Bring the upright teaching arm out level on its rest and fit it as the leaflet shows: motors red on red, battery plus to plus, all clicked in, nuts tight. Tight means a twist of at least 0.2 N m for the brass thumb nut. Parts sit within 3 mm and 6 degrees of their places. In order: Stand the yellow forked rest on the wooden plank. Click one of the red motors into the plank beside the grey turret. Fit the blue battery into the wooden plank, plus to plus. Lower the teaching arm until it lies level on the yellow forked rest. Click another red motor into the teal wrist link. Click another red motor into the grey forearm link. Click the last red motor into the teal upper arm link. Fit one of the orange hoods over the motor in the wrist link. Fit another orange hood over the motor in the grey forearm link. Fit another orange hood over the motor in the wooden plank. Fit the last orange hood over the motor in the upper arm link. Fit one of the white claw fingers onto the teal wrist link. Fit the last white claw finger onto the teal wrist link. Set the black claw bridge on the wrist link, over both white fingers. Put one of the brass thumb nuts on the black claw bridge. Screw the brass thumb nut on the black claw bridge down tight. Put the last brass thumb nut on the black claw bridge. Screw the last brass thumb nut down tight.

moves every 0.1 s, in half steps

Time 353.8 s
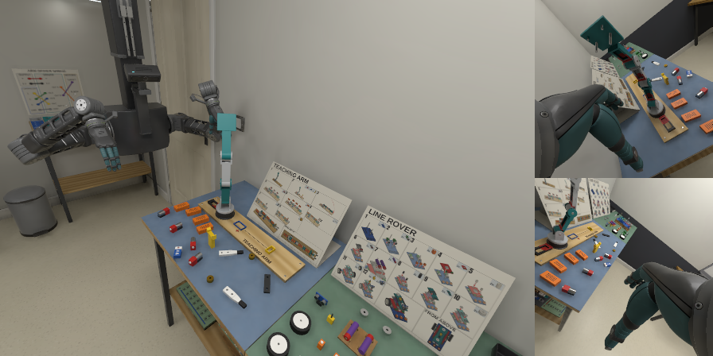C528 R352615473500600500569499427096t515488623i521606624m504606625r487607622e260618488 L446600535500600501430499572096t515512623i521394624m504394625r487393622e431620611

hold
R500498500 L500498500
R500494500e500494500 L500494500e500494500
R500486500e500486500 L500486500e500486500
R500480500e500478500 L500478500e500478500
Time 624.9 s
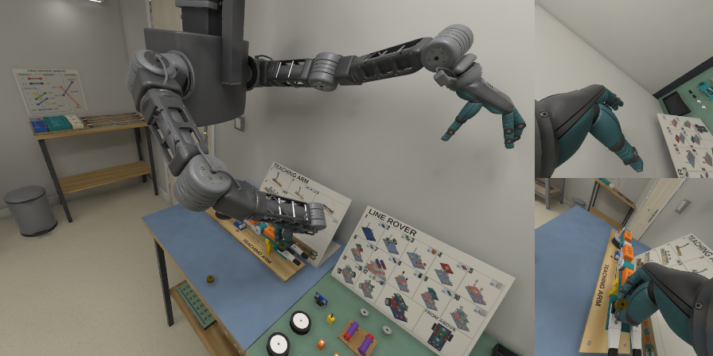C528 R527656416499600499465500594016t515529624i524559625m507560626r490541560e468569366 L624536387525596515416514553096t515512623i521394624m504394625r487393622e548513470

R500500497500606497500e413502443
R502500496500570497500r500501497
hold
hold
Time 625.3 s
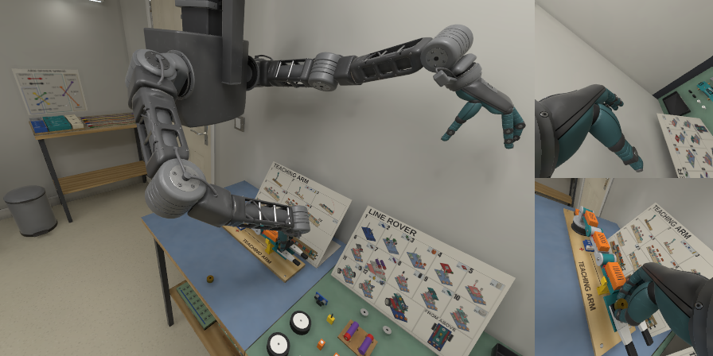C528 R527656416500600500506500600016t515529624i523559625m507560626r490541557e456569359 L624536387525596515416514553096t515512623i521394624m504394625r487393622e548513470

Rr500501499
R502500499500506500500
R500500497499538498500
R500500497497572500500
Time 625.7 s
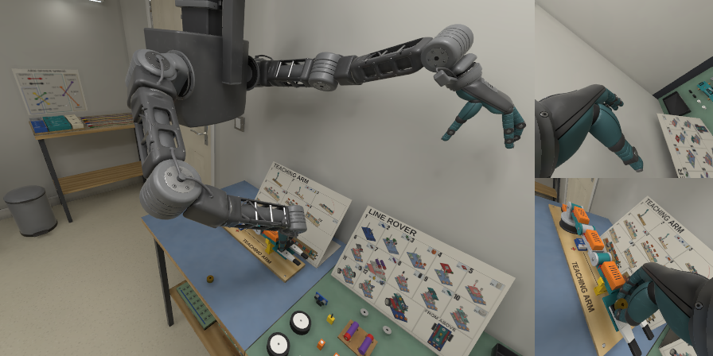C528 R527656416500600500523500597016t515529624i523559625m507560626r490542556e454569358 L624536387525596515416514553096t515512623i521394624m504394625r487393622e548513470

R499500496497586500500e440500475
R500500497500582500500e430526494
R500500497500568497500e429542509
R500500497500540497500
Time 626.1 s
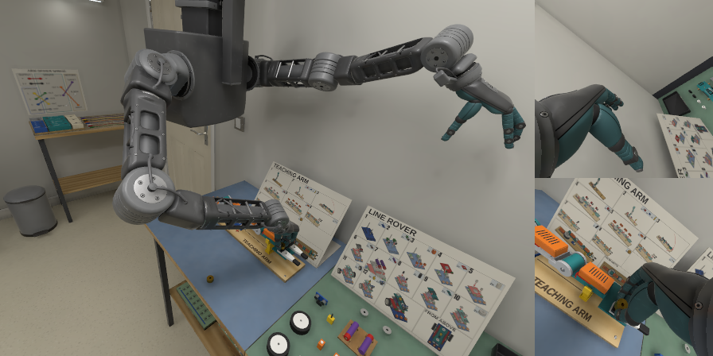C528 R527656416500600500569500572016t515529624i523559625m507560626r490542556e441573356 L624536387525596515416514553096t515512623i521394624m504394625r487393622e548513470

hold
hold
hold
R499500498498530501500e463534521
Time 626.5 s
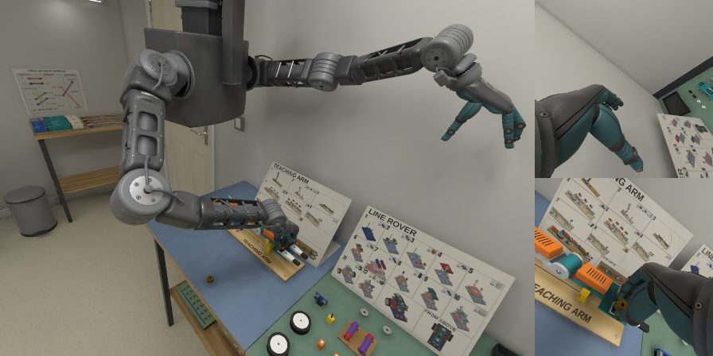C528 R527656416500600501571499570016t515529624i523559625m507560626r490542556e439574356 L624536387525596515416514553096t515512623i521394624m504394625r487393622e548513470

R499500498498564501500
R499500498498584501500
R500500497497592500500
R500500497499580498500
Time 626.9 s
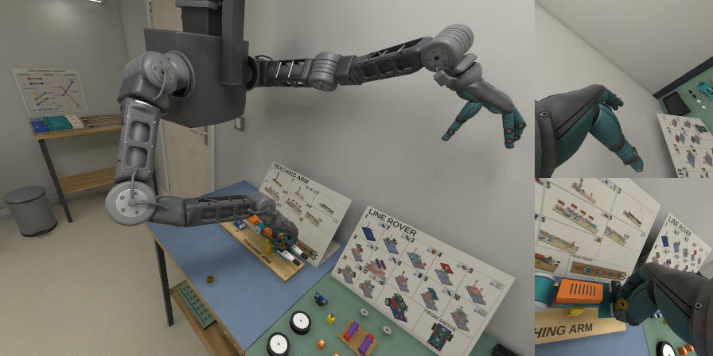C528 R527656416500600500598500518016t515529624i523559625m507561626r490542556e427586366 L624536387525596515416514553096t515512623i521394624m504394625r487393622e548513470

R499500498499546498500
hold
R499500498
hold
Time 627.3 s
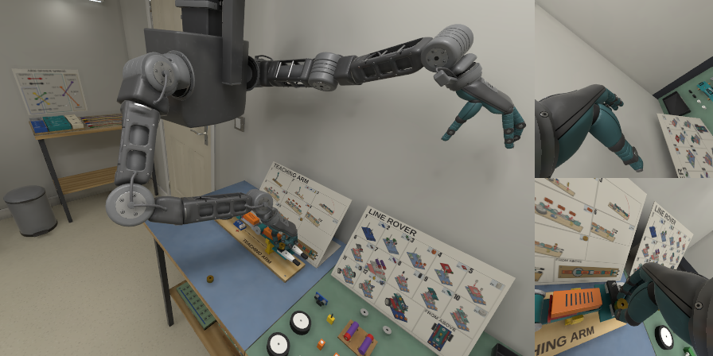C528 R527656416500600500600500505016t515529624i523559625m507560625r490542556e423591372 L624536387525596515416514553096t515512623i521394624m504394625r487393622e548513470

R499500498500510500500
R499500498498530501500
R498500497498546501500
R498500497498552501500
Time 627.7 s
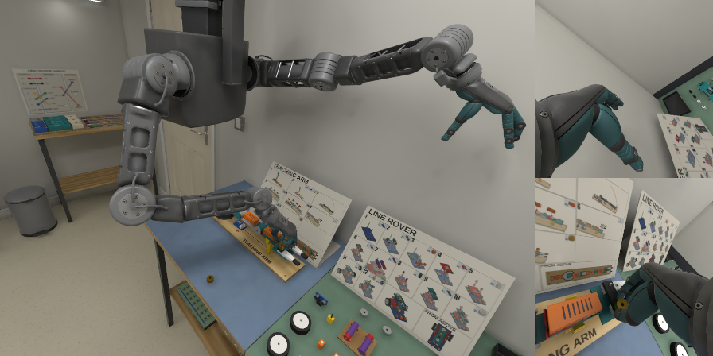C528 R527656415500600500599500487016t515529624i523559625m507560625r490542556e422594377 L624536387525596515416514553096t515512623i521394624m504394625r487393622e548513470

R498500497500544500500
R499500498500524500500
hold
hold
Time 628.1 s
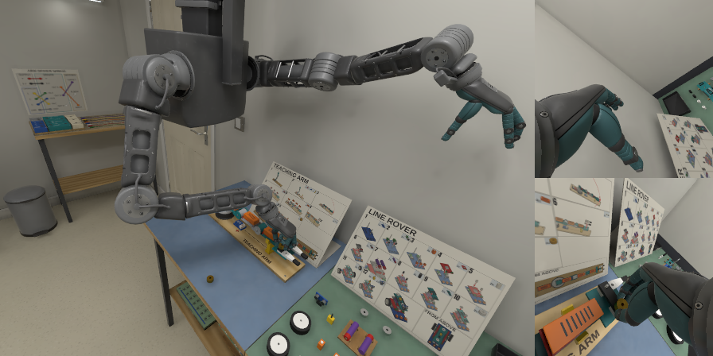C528 R527656415501600500595500467016t515529624i524559625m507560625r490542556e421598384 L624536387525596515416514553096t515512623i521394624m504394625r487393622e548513470

R499500498498540501500
R497500500498582501500
R497500500498602501500
R497498500498596501500e536524606
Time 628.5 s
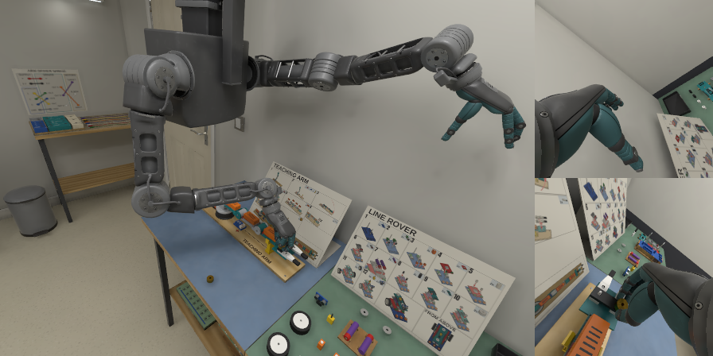C528 R527656415501600500564500424016t513529624i524559625m507560625r490542556e423603400 L624536387525596515416514553096t515512623i521394624m504394625r487393622e548513470

R497498500498562501500
R497500500498526501500
R496500498t506518495i499493498m498486494r500501499
hold
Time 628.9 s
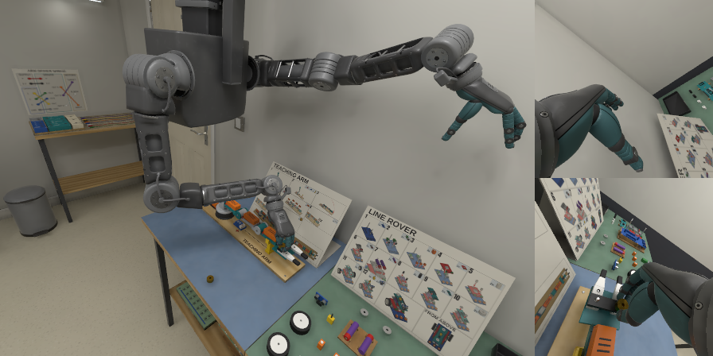C528 R527656415501600500548499412016t512529624i524559625m507560625r490543556e427605408 L624536387525596515416514553096t515512623i521394624m504394625r487393622e548513470

R496500498500502500500
R497500500500520500500t507518494i498493497m499488494
R497500500501540502500
R497500500501552502500i497492497m500490495
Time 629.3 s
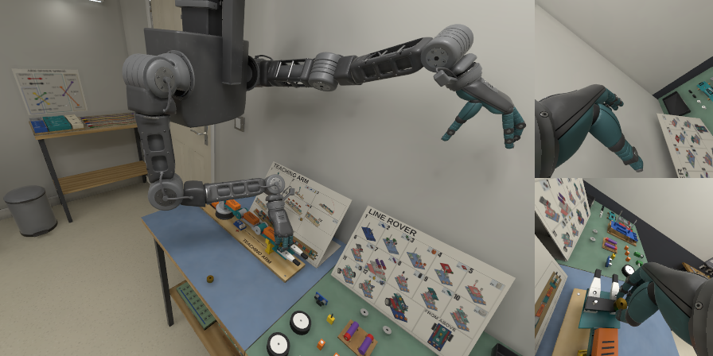C528 R526656415500600500531500405015t513529624i525560625m505557624r490543556e429605412 L624536387525596515416514553096t515512623i521394624m504394625r487393622e548513470

R501498502500550500500
R504498502498532501500i497490497m501494498
hold
R502498499t508517495i498488496m500495498
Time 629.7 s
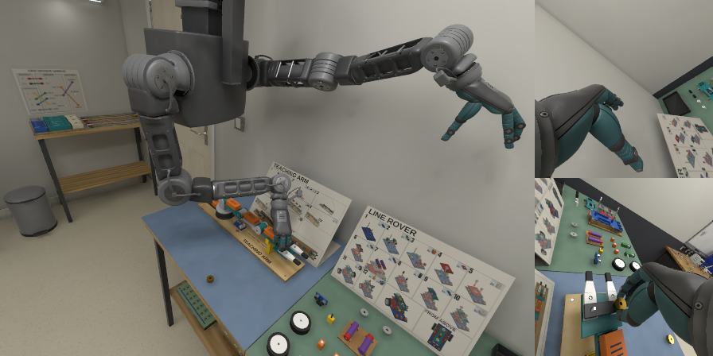C528 R526656415500600499512499401014t512530624i524561625m506555624r490543556e433605419 L624536387525596515416514553096t515512623i521394624m504394625r487393622e548513470

hold
R503498500500504500500
R504498502502528499500e526496505
R504498502502548499500e548494500
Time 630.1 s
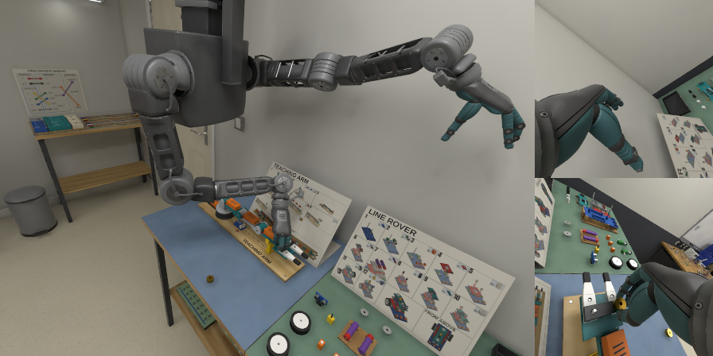C528 R526656415500600500505500400013t512530624i525560625m506555624r490543556e435605420 L624536387525596515416514553096t515512623i521394624m504394625r487393622e548513470

R504498502500538500500t509518495
R504498502500518500500
Rt512518495
R503498500
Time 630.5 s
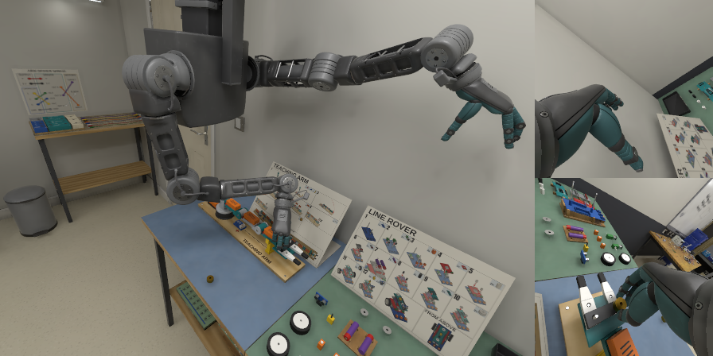C528 R526656416500600500488500401013t511530624i525560625m506556624r490543556e440604420 L624536387525596515416514553096t515512623i521394624m504394625r487393622e548513470

Rt513518494i496488495
R504498502500504500500e509498493
R506498501500510500500e515496491
Rt513517495
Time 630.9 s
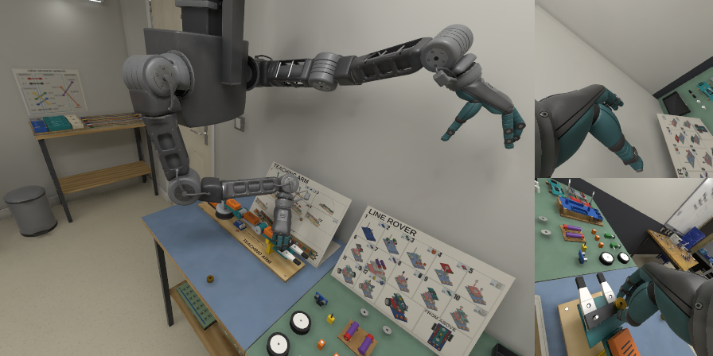C528 R526656416500600500484500401013t511530624i524561625m506556624r490543556e441604419 L624536387525596515416514553096t515512623i521394624m504394625r487393622e548513470

hold
Rt514518494i497487495m500495498
hold
R506498501500504500500
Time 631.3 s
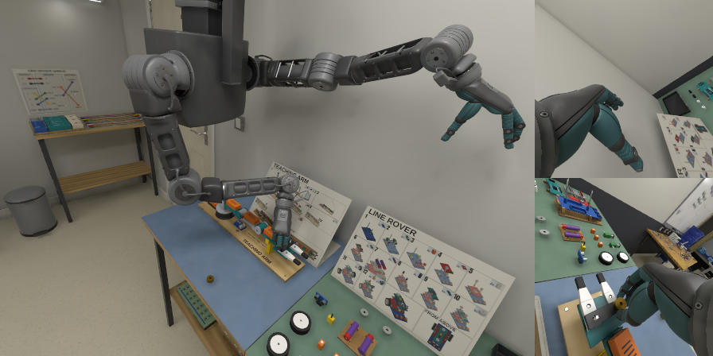C528 R526656416500600500484500401014t512530624i524561625m506556624r490543556e441604419 L624536387525596515416514553096t515512623i521394624m504394625r487393622e548513470

R506498501500516500500e517496499
R506498501500528500500e527494499
R506498501500524500500
hold
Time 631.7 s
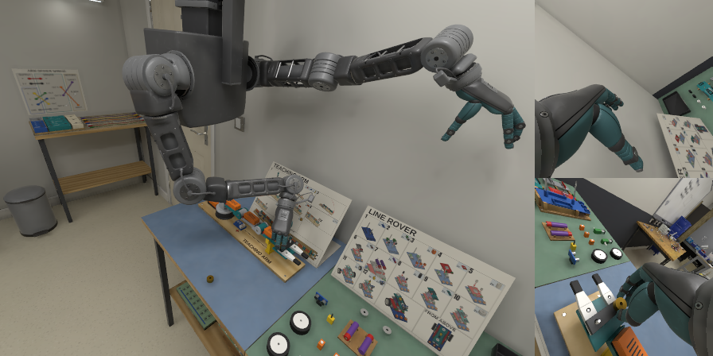C528 R526656416499600499471499404014t512530624i524561625m506556624r490543556e445603419 L624536387525596515416514553096t515512623i521394624m504394625r487393622e548513470

hold
R504498499500512497500e512496493
R504498499500522497500e520494490
R504498499500518500500
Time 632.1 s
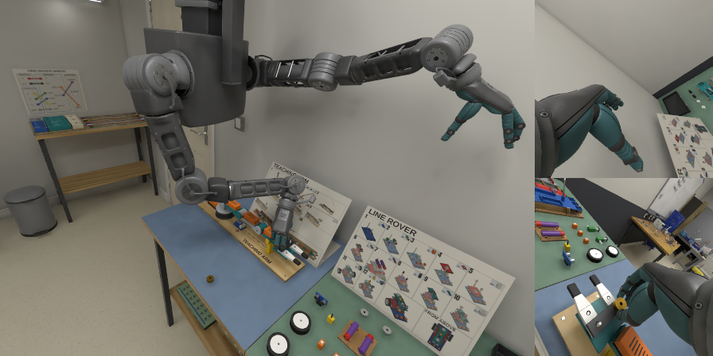C528 R526656416500600499462500407014t511530624i524561625m506556624r490543556e447602418 L624536387525596515416514553096t515512623i521394624m504394625r487393622e548513470

Ri497485494
hold
R509498498500502497500m500498499
hold
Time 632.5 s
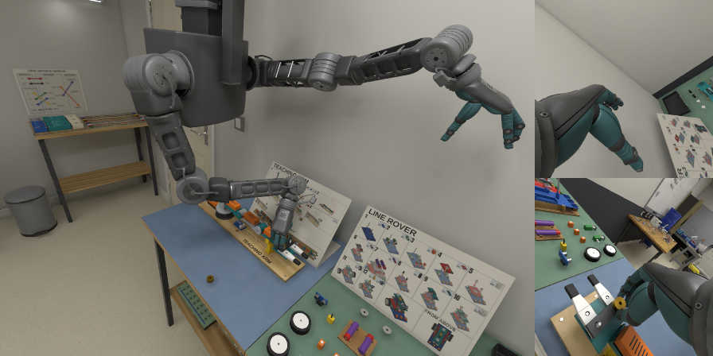C528 R525656416500600500461499408013t512530624i523561625m506554624r490543556e448602419 L624536387525596515416514553096t515512623i521394624m504394625r487393622e548513470

hold
R506498498t510514496i498489496m500499499e504500492
R502498499t504505499i499496499m500499500e502500486
R499500498t500499500i500501500m500501500e499500483
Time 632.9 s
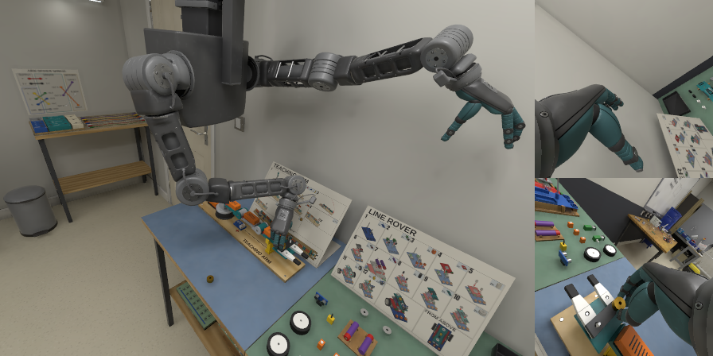C528 R525656416500600499460500408014t512530624i523562625m506555624r490543556e448602417 L624536387525596515416514553096t515512623i521394624m504394625r487393622e548513470

R496500498t500497500i500503500m500503500e499500488
R497492500t501495500i500505500m500505500e496500501
R497484500t502492500i500507500m500513501r500498504e492502516
R500478503t503493500r500497506e490504530
